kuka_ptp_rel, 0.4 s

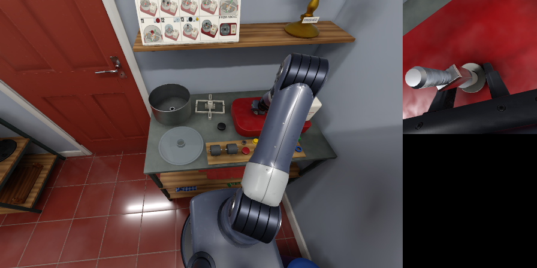R joints 27 56 79 21 13 154, 621 -262 92, 51 -17 -84, -33 -95 -1, 43. Torso joints 539. Base. Camera 13 145 773, 57 -6 -82, -11 -99 0

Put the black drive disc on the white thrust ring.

PTP_REL {A1 0.03, A2 -0.67, A3 0.83, A4 0.28, A5 -0.14, A6 -0.31}
GRIP(52.7)
